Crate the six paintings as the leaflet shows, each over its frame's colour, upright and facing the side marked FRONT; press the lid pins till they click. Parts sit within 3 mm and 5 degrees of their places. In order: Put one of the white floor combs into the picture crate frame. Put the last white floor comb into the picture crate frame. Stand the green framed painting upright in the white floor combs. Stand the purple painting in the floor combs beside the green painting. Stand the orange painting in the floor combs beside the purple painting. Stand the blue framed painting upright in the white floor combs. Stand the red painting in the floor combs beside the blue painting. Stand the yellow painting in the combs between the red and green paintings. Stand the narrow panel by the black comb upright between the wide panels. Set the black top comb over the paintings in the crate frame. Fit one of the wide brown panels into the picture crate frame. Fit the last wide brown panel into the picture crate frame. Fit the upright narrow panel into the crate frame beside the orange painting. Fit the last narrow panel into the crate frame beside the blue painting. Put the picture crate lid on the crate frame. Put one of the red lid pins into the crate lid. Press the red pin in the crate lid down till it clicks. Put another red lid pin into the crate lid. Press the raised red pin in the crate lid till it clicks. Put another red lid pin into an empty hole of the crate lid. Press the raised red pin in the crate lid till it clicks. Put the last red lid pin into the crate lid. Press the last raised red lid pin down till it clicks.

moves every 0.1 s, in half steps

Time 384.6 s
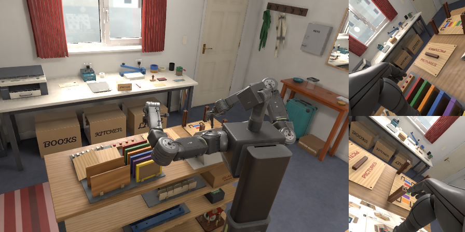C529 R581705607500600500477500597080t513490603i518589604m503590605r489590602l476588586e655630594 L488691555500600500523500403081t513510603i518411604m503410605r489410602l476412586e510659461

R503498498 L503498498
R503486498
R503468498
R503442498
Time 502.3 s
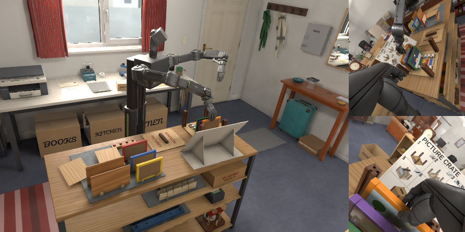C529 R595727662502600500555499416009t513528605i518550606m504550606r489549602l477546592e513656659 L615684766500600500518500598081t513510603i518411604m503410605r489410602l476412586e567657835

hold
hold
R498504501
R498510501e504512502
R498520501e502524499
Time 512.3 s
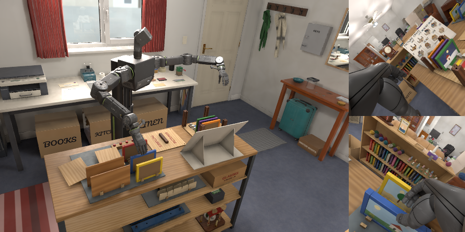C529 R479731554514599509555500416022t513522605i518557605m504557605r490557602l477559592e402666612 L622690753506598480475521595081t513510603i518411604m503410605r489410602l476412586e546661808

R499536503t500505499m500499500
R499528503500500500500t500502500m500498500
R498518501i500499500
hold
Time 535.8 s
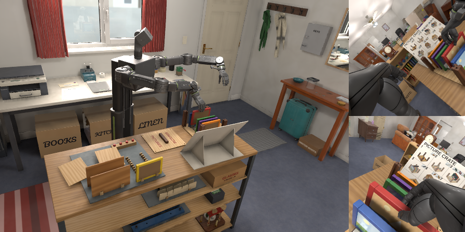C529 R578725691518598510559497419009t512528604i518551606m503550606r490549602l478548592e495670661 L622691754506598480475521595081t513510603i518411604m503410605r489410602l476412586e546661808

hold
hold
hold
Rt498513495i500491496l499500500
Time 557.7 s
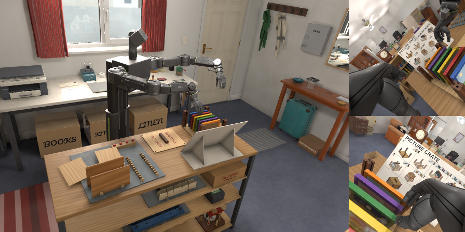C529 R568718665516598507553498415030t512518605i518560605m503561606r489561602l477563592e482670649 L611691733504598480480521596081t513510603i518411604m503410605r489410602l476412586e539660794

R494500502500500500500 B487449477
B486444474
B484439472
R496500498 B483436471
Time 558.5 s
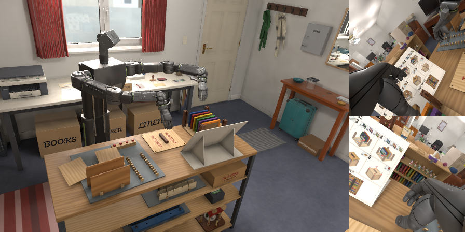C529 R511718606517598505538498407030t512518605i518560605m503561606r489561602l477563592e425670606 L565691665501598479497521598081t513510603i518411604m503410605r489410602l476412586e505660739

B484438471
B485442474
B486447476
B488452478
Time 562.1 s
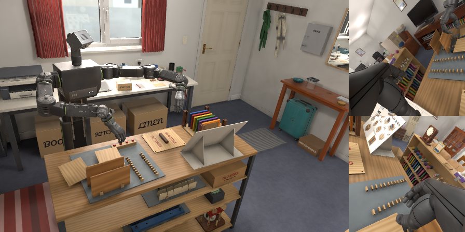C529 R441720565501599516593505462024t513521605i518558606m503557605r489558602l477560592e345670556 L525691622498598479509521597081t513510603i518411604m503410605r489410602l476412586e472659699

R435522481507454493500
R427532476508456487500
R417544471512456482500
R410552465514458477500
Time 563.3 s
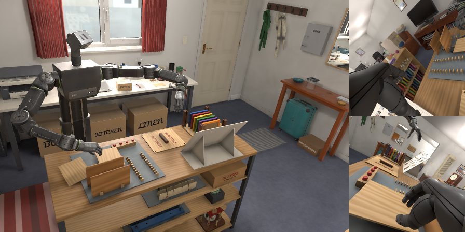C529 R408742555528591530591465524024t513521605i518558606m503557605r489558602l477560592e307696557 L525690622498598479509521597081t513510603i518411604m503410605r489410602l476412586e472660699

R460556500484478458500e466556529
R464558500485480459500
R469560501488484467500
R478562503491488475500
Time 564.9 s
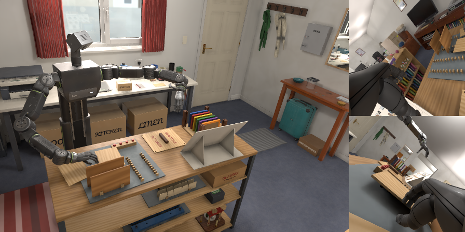C529 R402759555547584526575446539024t513521605i518558606m503557605r489558602l477560592e304712566 L525690622498598479509521597081t513510603i518411604m503410605r489410602l476412586e472660699

hold
hold
R505502504503498491500
R513502508508498483500
R520502513513498472500
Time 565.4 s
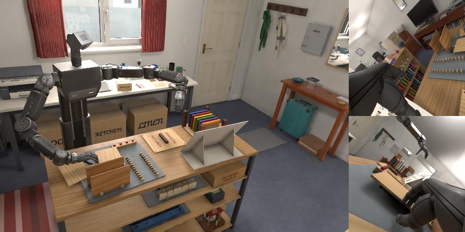C529 R403759555550582528572443538024t513521605i518558606m503557605r489558602l477560592e305713567 L525690622498598479509521597081t513510603i518411604m503410605r489410602l476412586e472660699

R524502515516498466500
R527506516519500464500
R527508516519500464500
R523510514518500469500
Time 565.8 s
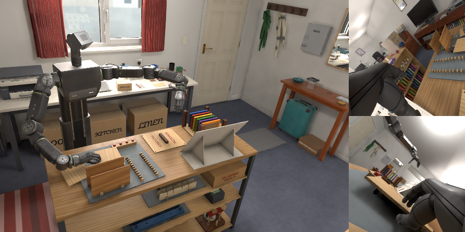C529 R408759558564568536560427533024t513521605i518558606m503557605r489558602l477560592e312720572 L525690622498598479509521597081t513510603i518411604m503410605r489410602l476412586e472660699

R518510512514500474500
R511508510
hold
R501502502
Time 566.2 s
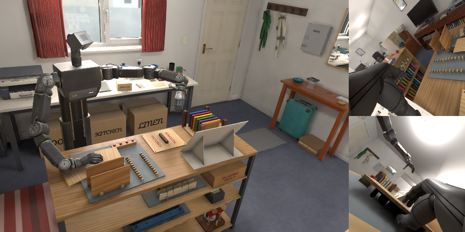C529 R411760559571558539551419528024t513521605i518558606m503557605r489558602l477560592e317723575 L525690622498598479509521597081t513510603i518411604m503410605r489410602l476412586e472660699

hold
hold
Rt500504500i500495500m500497500r500497500l500497500
Rt500506500i500493500m500495500r500495500l500495500
Ri500493500m500495500r500495500l500495500
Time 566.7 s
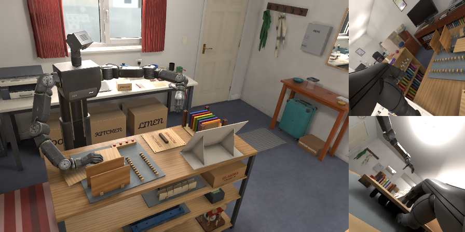C529 R411760559571558539551419528018t513524605i518554606m503555605r489556602l477557592e318723575 L525690622498598479509521597081t513510603i518411604m503410605r489410602l476412586e472660699

Rt500505500i500493500m500495500r500495500l500495500
Rt500505500i500493500m500495500r500495500l500495500
Rt500505500i500499499m500495500r500495500l500495500
Rt500500499m500495500r500495500l500495500
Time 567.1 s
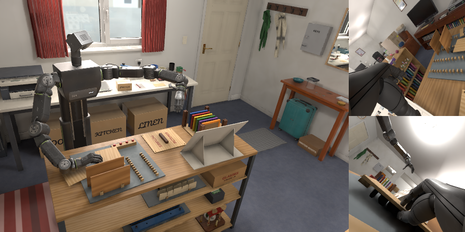C529 R411759559571558539551419528010t513527605i518549607m503550606r489550602l477551592e318723575 L525690622498598479509521597081t513510603i518411604m503410605r489410602l476412586e472660699

Rt500505498i500494498m500499499r500492500l500492500
Rt501510496i500491498m500498498
Rt501512497i500491498m500497498
hold
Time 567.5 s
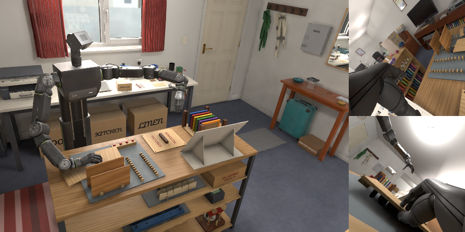C529 R411759559571558539551419528008t513526605i518546606m503548604r489545603l477544592e318723575 L525690622498598479509521597081t513510603i518411604m503410605r489410602l476412586e472660698

Rm500499500r501496498
Ri499495499
hold
R498502501500500500500
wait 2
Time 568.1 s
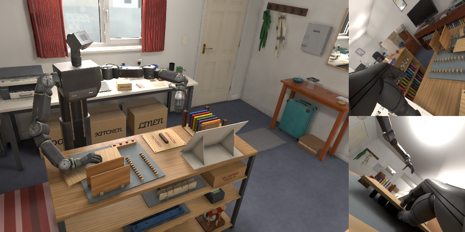C529 R411759559571558539551418528008t513527605i518547606m503548605r489545603l477543592e318723575 L525690622498598479509521597081t513510603i518411604m503410605r489410602l476412586e472660698

R501490502497500507500
R504476502494502513500
R508456505488502522500i499494497
R512440507485502529500
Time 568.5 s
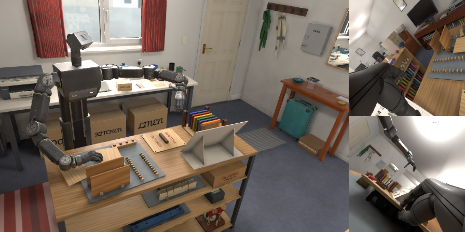C529 R412755560567565537557424531006t513528605i518546606m503547605r489545603l477543592e314721573 L525690622498598479509521597081t513510603i518411604m503410605r489410602l476412586e472660698

R517428511481502534500
R521424515481500536500i500496499
R529422519481500536500
R536424522479500538500
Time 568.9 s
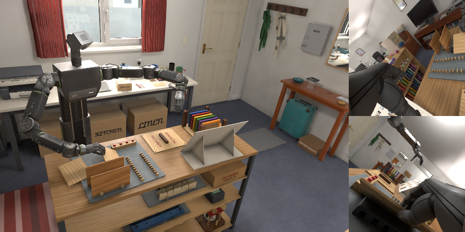C529 R416744562552580529571440538004t513529605i518545605m503547605r489545603l477543592e310712565 L525690622498598479509521597081t513510603i518411604m503410605r489410602l476412586e472660699

R542428525479500538500
R549434528479500538500i500495498
R554440532479502538500
R558448534477502539500
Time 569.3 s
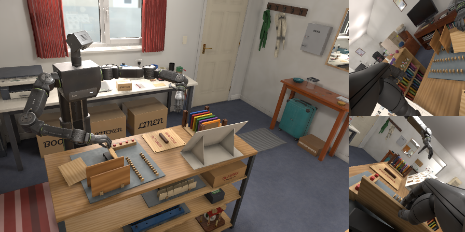C529 R424734566533592519581461544003t513530604i518545605m503547605r489545603l477543592e317699557 L525690622498598479509521597081t513510603i518411604m503410605r489410602l476412586e472660699

R562454536477502539500r501496498
R566462538477500539500e609418491
R566470538479500538500e615424504
R565478537480500535500r500498499e612432515
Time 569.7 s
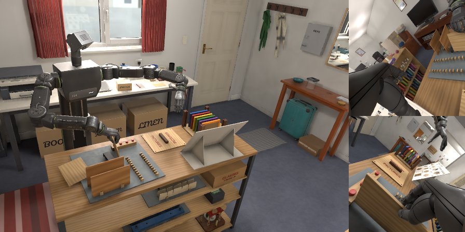C529 R434729571513599508587485547003t514530604i518545606m503547605r490543602l477543592e332687555 L525690622498598479509521597081t513510603i518411604m503410605r489410602l476412586e472660699

R557484532483500528500
R544488526485500524500
R526494519
R511496510
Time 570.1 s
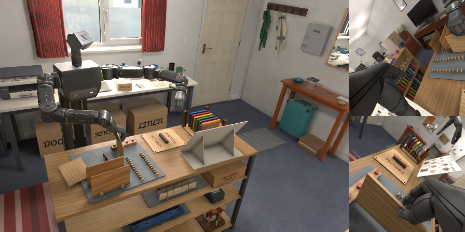C529 R441727575500600501588500548003t514530604i518545606m503547605r490543602l477543592e346680558 L525691622498598479509521597081t513510603i518411604m503410605r489410602l476412586e472660699

hold
hold
Rt499507498i499494498
hold
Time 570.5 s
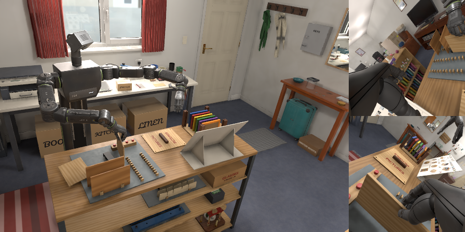C529 R441727575500600500588500548003t513530604i518546606m503547605r490543602l477543592e347679558 L525690622498598479509521597081t513510603i518411604m503410605r489410602l476412586e472660699

R498498501
R498486501
R497466499
R496438498500502500500
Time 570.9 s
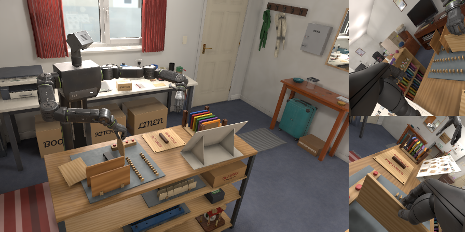C529 R441724575500600500588500548003t513530604i518545606m503547605r490543602l477543592e348678558 L525691622498598479509521597081t513510603i518411604m503410605r489410602l476412586e472660699

R494412494500504500500
R494388487500510500500
R494376476500518500500e497428492
R492378462502526499500e493426493
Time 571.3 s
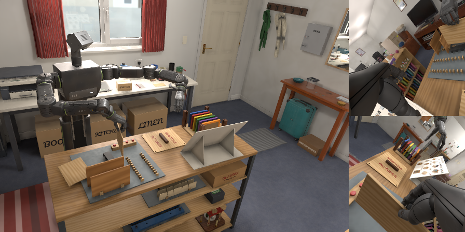C529 R441707573500600500591500542003t513530604i518545606m503547605r490543602l477543592e347671557 L525691622498598479509521597081t513510603i518411604m503410605r489410602l476412586e472660699

R491392449503534501500
R488414438503542501500
R488438431503546501500
R488460427502548499500
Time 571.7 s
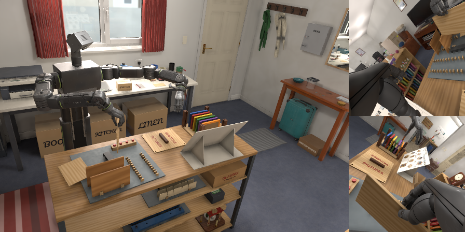C529 R440693563499600502598500521003t513530604i518545606m503547605r490543602l477543592e344661555 L525690622498598479509521597081t513510603i518411604m503410605r489410602l476412586e472660699

R487476425502550499500
R488488427502550499500
R488494427502550499500
R488498427502550499500i499493497
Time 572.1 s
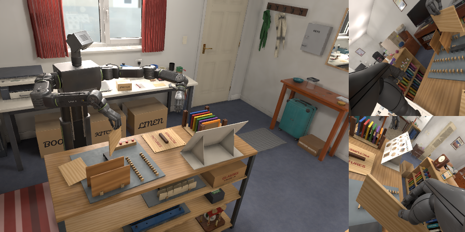C529 R438691551501600503600500493003t513530604i518545606m503547605r490543602l477543592e341659554 L525690622498598479509521597081t513510603i518411604m503410605r489410602l476412586e472660699

R488500427502548499500
R488502427502548499500e498482501
R487500425502550499500
R487500425501550497500
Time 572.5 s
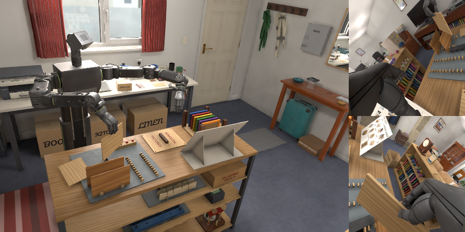C529 R437691539502600505594500467003t513530605i517545605m503547605r490543602l477543592e339657554 L525690622498598479509521597081t513510603i518411604m503410605r489410602l476412586e472660699

R488498427501550497500
R488500427501548497500
R488500427501550497500
R488500427501550497500
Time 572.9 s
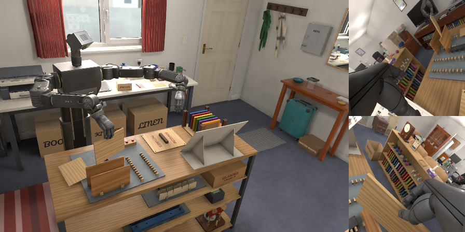C529 R436691527504600505582499443003t513530605i517545605m503547605r490543602l477543592e340656555 L525690622498598479509521597081t513510603i518411604m503410605r489410602l476412586e472660699

R487504429501548497500
R489516436501544497500
R489534443499538498500
R491566461500528500500
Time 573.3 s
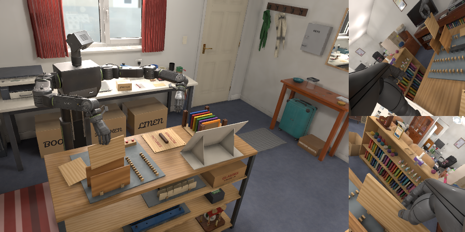C529 R435694517506600504566499425003t513530605i517545605m503547605r490543602l477543592e343656556 L525690622498598479509521597081t513510603i518411604m503410605r489410602l476412586e472660699

R494596476500518500500e517536503
R494616487e508548502
R494620494e510550501
R494610499e511548502
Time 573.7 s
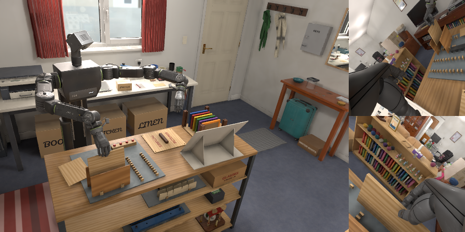C529 R434711514506600504562499421003t513530605i517545605m503547605r490543602l477543592e344663556 L525691622498598479509521597081t513510603i518411604m503410605r489410602l476412586e472660699

R494592502
R495570503
R495550503
R497530502
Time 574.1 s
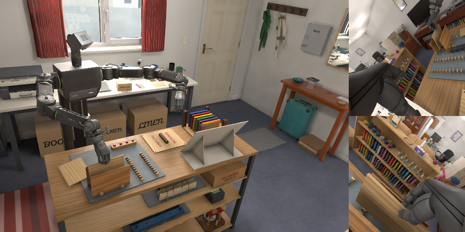C529 R434722514506600504562499421003t513530605i517545605m503547605r490543602l477543592e345669556 L525690622498598479509521597081t513510603i518411604m503410605r489410602l476412586e472660699

hold
hold
hold
hold
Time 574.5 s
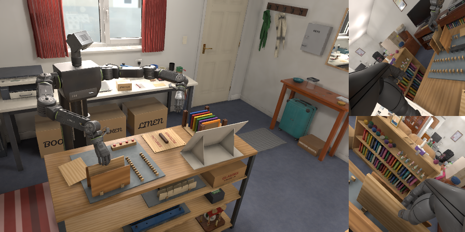C529 R434724514507600504562499421003t513530605i517545605m503547605r490543602l477543592e345670556 L525690622498598479509521597081t513510603i518411604m503410605r489410602l476412586e472660699

hold
Rr500499500
hold
R494498502
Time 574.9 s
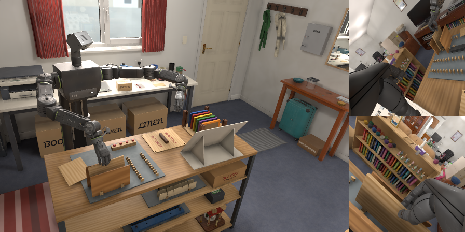C529 R434724514507600504562499421003t513530605i517545605m503547605r489544602l477543592e345670556 L525690622498598479509521597081t513510603i518411604m503410605r489410602l476412586e472660699

hold
hold
hold
hold
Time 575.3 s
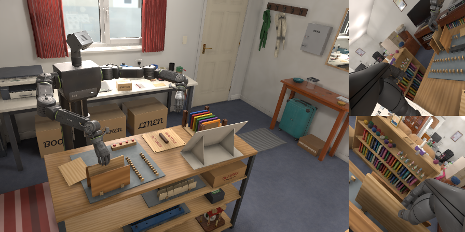C529 R434723514507600504562499421003t513530605i517545605m503547605r489544602l477543592e345670556 L525690622498598479509521597081t513510603i518411604m503410605r489410602l476412586e472660699

R495506503500502500500
R494510506
R494510506500504500500
hold
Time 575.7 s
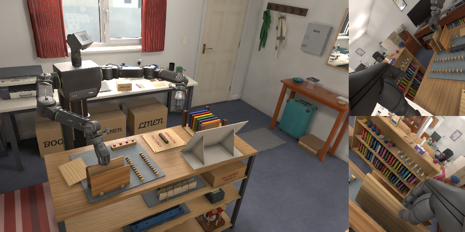C529 R434725515506600504561499421003t513530605i517545605m503547605r489544602l477543592e345670556 L525690622498598479509521597081t513510603i518411604m503410605r489410602l476412586e472660699

hold
hold
hold
hold
